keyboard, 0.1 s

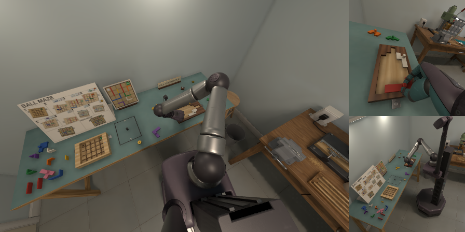R 36 753 487, 5 94 33, 100 -4 -3, 2, tips 15 34 124, 16 57 126, 7 45 65, -10 42 58, -22 41 52. Base. Camera 790, 0 84 54, 100 0 0

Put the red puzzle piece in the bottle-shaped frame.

> x2 thumb 0 -3 1 index -1 4 1
